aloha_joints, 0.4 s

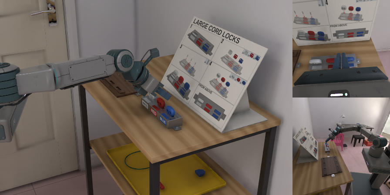R joints 69 81 89 105 83 -41 21, 688 -102 943, 68 27 -68, 38 -93 0, 4. Torso joints 502. Camera 521 -1349 1559, 7 89 -44, 100 -8 -1
[1.202, 1.413, 1.549, 1.829, 1.454, -0.722, 0.361, 0.04, 0.502]

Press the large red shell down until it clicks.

[1.179, 1.413, 1.527, 1.921, 1.321, -0.728, 0.534, 0.06, 0.503]
